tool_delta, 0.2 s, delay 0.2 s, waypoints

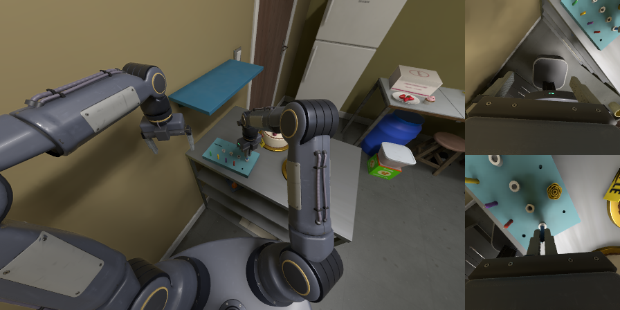R 78 611 513, 0 100 0, 83 0 56, 7. L -197 385 351, 0 100 0, 99 0 13, 110. Base. Camera 694, 0 77 64, 100 0 0

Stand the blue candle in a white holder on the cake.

R500500512500500500493 L500501500 B500500500
